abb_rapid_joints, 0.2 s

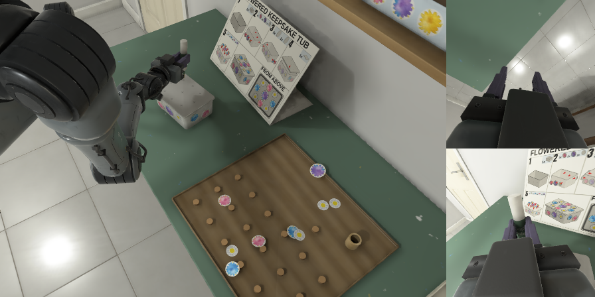R joints 7 -9 -28 68 31 0 3, 622 -57 170, 97 -4 -22, -4 -100 0, 21. L joints 11 13 -27 95 63 -108 -128, 448 223 155, 1 0 -100, -100 4 -1, 56. Torso joints 607. Base. Camera -177 -557 923, 54 24 -81, 39 -92 -1
T_ROB_R: MoveAbsJ [7.2,-8.6,-27.9,67.6,31.4,-0.3,2.6], vmax, fine, tool0;
T_ROB_R: g_MoveTo 21.4;
T_ROB_L: MoveAbsJ [11.1,12.6,-27.5,94.5,62.7,-108.1,-127.9], vmax, fine, tool0;
T_ROB_L: g_MoveTo 55.5;
Set_torso [606.5];
Set_base [0.0,0.0,0.0];

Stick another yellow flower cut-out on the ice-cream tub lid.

T_ROB_R: MoveAbsJ [7.5,-8.8,-27.7,65.9,31.2,0.9,3.1], vmax, fine, tool0;
T_ROB_R: g_MoveTo 0.4;
Set_base [0.0,0.1,0.0];
